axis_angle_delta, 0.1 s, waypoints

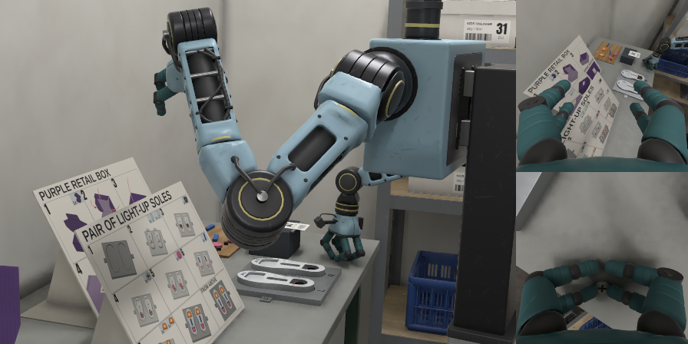R 329 -409 -7, 5 6 -100, 81 -58 0, 6, tips 19 -11 108, 19 11 107, -19 13 107, -19 -13 107. L 412 198 454, 44 -69 -57, -85 -53 0, 85, tips 19 51 131, 19 -51 131, -19 -51 131, -19 51 131. Base. Camera -297 1341 592, 44 -88 -19, -89 -45 3

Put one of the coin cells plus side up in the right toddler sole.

right position: -0.1 0.0 0.5; rotation: 0.87 -0.49 0.01 0.4; gripper: 0.3; thumb: 0.0 0.1 0.0; index: 0.0 -0.1 -0.1; middle: 0.0 -0.4 -0.1; ring: 0.0 0.3 -0.1
left position: 0.0 0.0 0.0; gripper: 8.5; thumb: 0.0 0.0 0.0; index: 0.0 0.0 0.0; middle: 0.0 0.0 0.0; ring: 0.0 0.0 0.0
base: 0.0 0.0 0.0
